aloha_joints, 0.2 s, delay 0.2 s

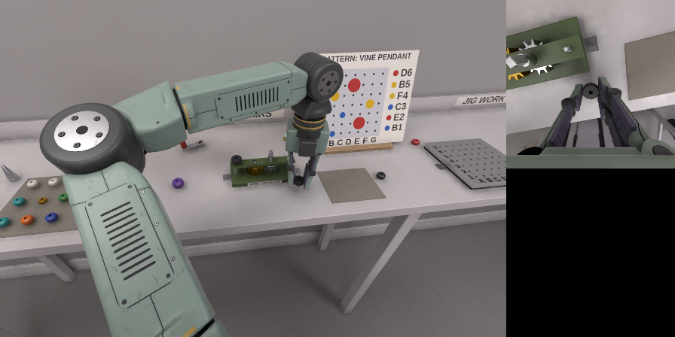R joints -42 110 80 106 68 93 -60, 671 -115 42, 0 0 -100, -11 -99 0, 25. Torso joints 558. Camera 241 0 445, 76 0 -66, -1 -100 0
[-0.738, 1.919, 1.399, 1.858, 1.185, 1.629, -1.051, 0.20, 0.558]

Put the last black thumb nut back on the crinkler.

[-0.715, 1.999, 1.364, 1.696, 1.113, 1.703, -1.566, 0.00, 0.557]
